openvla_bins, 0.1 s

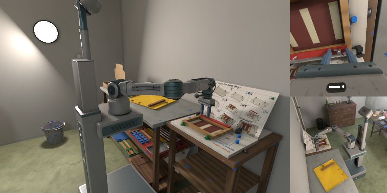R 425 124 1147, 1 96 30, -43 -26 86, 47. Base. Camera 522, -1 -96 -29

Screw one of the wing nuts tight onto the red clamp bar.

128 128 128 128 130 129 109 128 128 128
